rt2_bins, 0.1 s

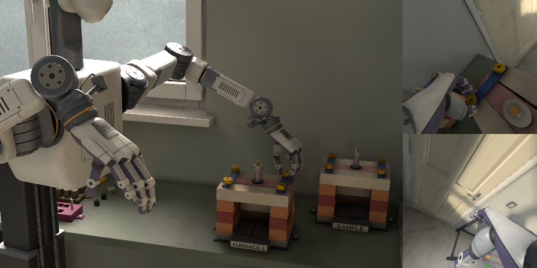R 420 -381 491, 0 0 -100, 100 0 0, 96, tips 15 -12 123, 21 106 124, 4 106 125, -13 107 122, -28 104 102. L 441 579 204, -1 0 -100, -99 14 1, 20, tips 15 -30 124, 24 -64 125, 6 -64 125, -10 -42 57, -22 -42 51. Base. Camera 929 -1181 896, -39 87 -30, 91 41 0

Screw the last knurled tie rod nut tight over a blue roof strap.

0 128 128 128 128 128 128 0 128 128 128 128 128 128 128 128 128 128 128 128 128 128 128 128 128 129 128 128 105 242 128 128 128 128 128 128 128 128 128 128 128 128 128 128 128 128 128 128
